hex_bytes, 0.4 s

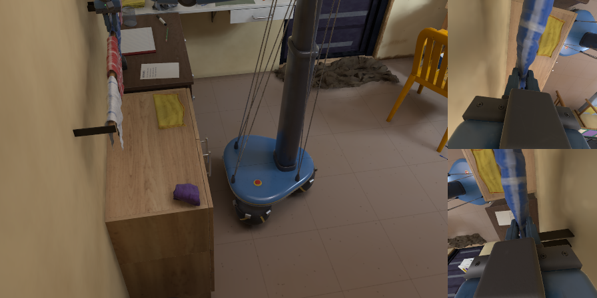R -471 837 1690, 0 100 0, -98 0 -18, 19. L -441 837 1526, 0 100 0, 98 0 18, 18. Base. Camera 2124, 1 71 71, 100 -1 0

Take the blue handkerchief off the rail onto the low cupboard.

8008057D87F98037FCDA38007FC7D8800800800DA9800800800
